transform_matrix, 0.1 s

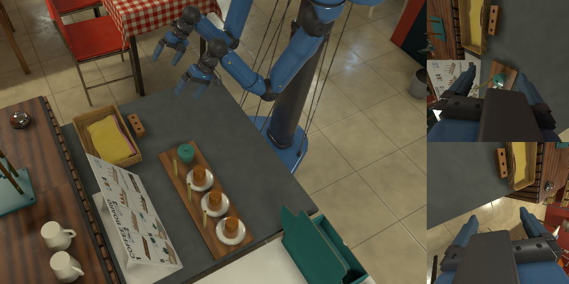R 524 -149 1031, 58 0 -81, 81 0 58, 94. L 523 71 1030, 58 0 -81, -81 0 -58, 94. Base. Camera 949 1028 2130, -30 -51 -81, -88 47 3
right matrix: -0.001 0.812 0.583 0.524 1.000 0.000 0.002 -0.149 0.002 0.583 -0.812 1.031; gripper: 0.094
left matrix: 0.004 -0.813 0.583 0.523 -1.000 -0.004 0.002 0.071 0.000 -0.583 -0.813 1.030; gripper: 0.094
base: 0.000 0.000 0.000

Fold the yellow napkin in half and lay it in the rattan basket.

done
